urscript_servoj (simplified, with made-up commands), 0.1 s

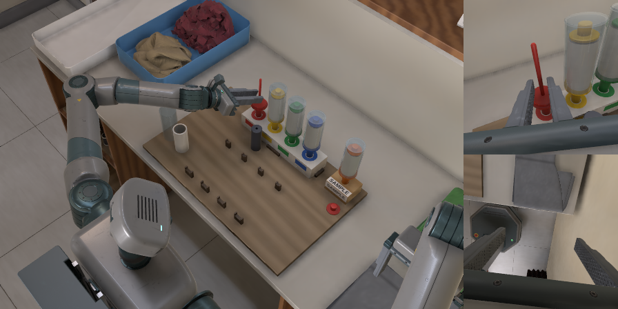R joints 5 133 22 92 -42 109 -162, 379 -467 478, 0 0 -100, 0 -100 0, 128. L joints 83 66 -84 118 -145 44 -120, 739 314 171, 88 -23 -42, -25 -97 0, 24. Torso joints 585. Base. Camera -145 -535 1461, 41 45 -80, 74 -68 0
right: servoj([0.0861, 2.3265, 0.3917, 1.6120, -0.7383, 1.9046, -2.8275])
right: rq_move(0)
left: servoj([1.4440, 1.1478, -1.4660, 2.0522, -2.5355, 0.7660, -2.0887])
left: rq_move(208)
set_torso([0.585])
set_base([0.000, 0.000, 0.0000])

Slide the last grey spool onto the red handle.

right: servoj([0.0839, 2.3300, 0.3937, 1.6040, -0.7368, 1.9088, -2.8311])
left: servoj([1.5390, 1.1625, -1.5001, 2.1181, -2.3879, 0.8964, -2.1070])
set_torso([0.582])
set_base([0.000, 0.000, -0.0004])
